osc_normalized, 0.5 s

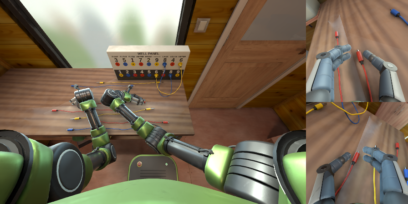R 524 84 35, 14 -83 -55, -84 -39 38, 29, tips 0 -24 145, 12 22 147, -12 22 146. L 520 549 37, 5 84 -54, 88 -29 -38, 29, tips 0 24 145, 12 -22 146, -12 -23 146. Base. Head 0 56. Camera 104 2 638, 55 0 -83, 0 -100 0

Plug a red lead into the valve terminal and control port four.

[0.000, -0.019, -0.130, -0.005, 0.002, 0.047, 1.00, 0.000, 0.126, -0.048, 0.000, -0.100, -0.033, 0.000, -0.099, -0.030, 0.023, -0.036, -0.137, -0.001, 0.002, 0.083, 1.00, 0.000, -0.136, -0.047, 0.000, 0.100, -0.030, 0.000, 0.106, -0.031, 0.000, 0.000, 0.000, 0.000, 0.000]
